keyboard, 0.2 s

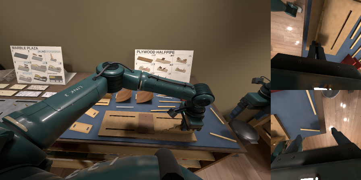R 477 371 247, 1 100 -1, 100 -1 -5, 96. L 224 436 231, 5 100 -1, 6 1 100, 5. Base. Head 15 41. Camera 1383, 0 66 75, 100 0 0

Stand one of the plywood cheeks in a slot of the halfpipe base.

L> a1 f1 j1 x5
